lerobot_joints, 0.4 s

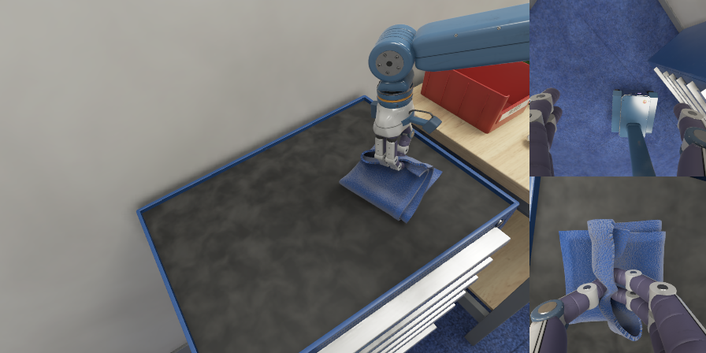R joints 160 74 80 -66 -82 -73, 414 -593 1035, -15 10 -98, 48 88 2, 0, tips 0 -19 144, 12 -1 145, -12 -2 144. L joints 136 0 57 0 -78 90, 661 225 1215, 1 0 -100, 0 -100 0, 126, tips 0 75 145, 12 -74 147, -12 -74 147. Torso joints 819. Camera 485 -80 1584, 26 -60 -76, -96 -25 -13
{"right_j1.pos": 160.3, "right_j2.pos": 73.8, "right_j3.pos": 79.8, "right_j4.pos": -66.1, "right_j5.pos": -82.2, "right_j6.pos": -72.8, "right_grip.pos": 0, "right_thumb_x.pos": 0.0, "right_thumb_y.pos": -18.7, "right_thumb_z.pos": 143.6, "right_index_x.pos": 11.5, "right_index_y.pos": -1.2, "right_index_z.pos": 145.3, "right_middle_x.pos": -11.5, "right_middle_y.pos": -2.0, "right_middle_z.pos": 144.3, "left_j1.pos": 136.2, "left_j2.pos": 0.0, "left_j3.pos": 57.1, "left_j4.pos": 0.1, "left_j5.pos": -77.7, "left_j6.pos": 89.9, "left_grip.pos": 100, "left_thumb_x.pos": 0.0, "left_thumb_y.pos": 75.1, "left_thumb_z.pos": 145.4, "left_index_x.pos": 11.5, "left_index_y.pos": -74.1, "left_index_z.pos": 146.5, "left_middle_x.pos": -11.5, "left_middle_y.pos": -74.1, "left_middle_z.pos": 146.5, "t1.pos": 818.6}

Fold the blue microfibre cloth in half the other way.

{"right_j1.pos": 157.9, "right_j2.pos": 76.3, "right_j3.pos": 77.6, "right_j4.pos": -67.8, "right_j5.pos": -80.5, "right_j6.pos": -75.2, "right_grip.pos": 0, "right_thumb_x.pos": 0.0, "right_thumb_y.pos": 10.1, "right_thumb_z.pos": 128.3, "right_index_x.pos": 11.5, "right_index_y.pos": -24.2, "right_index_z.pos": 130.3, "right_middle_x.pos": -11.5, "right_middle_y.pos": -22.3, "right_middle_z.pos": 131.8, "left_j1.pos": 136.2, "left_j2.pos": 0.0, "left_j3.pos": 57.2, "left_j4.pos": 0.0, "left_j5.pos": -77.6, "left_j6.pos": 89.9, "left_grip.pos": 100, "left_thumb_x.pos": 0.0, "left_thumb_y.pos": 75.1, "left_thumb_z.pos": 145.4, "left_index_x.pos": 11.5, "left_index_y.pos": -74.1, "left_index_z.pos": 146.5, "left_middle_x.pos": -11.5, "left_middle_y.pos": -74.1, "left_middle_z.pos": 146.5, "t1.pos": 818.7}
